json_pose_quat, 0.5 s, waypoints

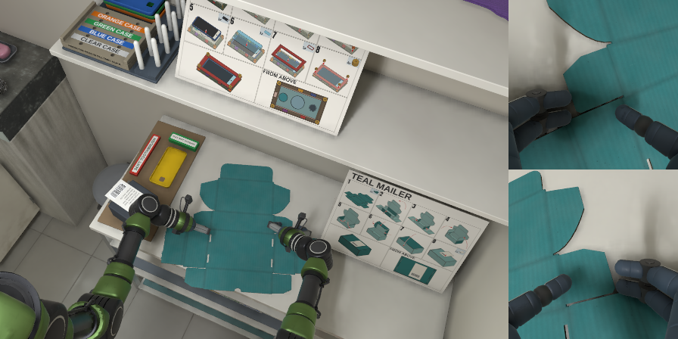R 707 -83 16, 58 25 -78, 16 -97 -19, 44, tips 0 -31 129, 12 30 130, -12 31 132. L 589 197 12, 39 -23 -89, -9 -97 21, 44, tips 0 31 130, 12 -30 131, -12 -30 131. Base. Camera 100 -142 1407, 48 15 -87, 39 -92 5
{"right": {"position": [0.707, -0.083, 0.016], "rotation": [0.119, -0.941, -0.047, -0.314], "gripper": 0.044, "thumb": [0.000, -0.031, 0.129], "index": [0.012, 0.030, 0.130], "middle": [-0.012, 0.031, 0.132]}, "left": {"position": [0.589, 0.197, 0.012], "rotation": [0.115, 0.972, -0.023, 0.205], "gripper": 0.044, "thumb": [0.000, 0.031, 0.130], "index": [0.012, -0.030, 0.131], "middle": [-0.012, -0.030, 0.131]}, "base": [0.000, 0.000, 0.000]}

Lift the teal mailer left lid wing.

{"right": {"position": [0.638, -0.128, 0.013], "rotation": [0.122, -0.966, -0.035, -0.223], "middle": [-0.012, 0.032, 0.132]}, "left": {"position": [0.598, 0.170, 0.011], "rotation": [0.117, 0.971, -0.023, 0.205], "gripper": 0.045, "middle": [-0.012, -0.032, 0.132]}}
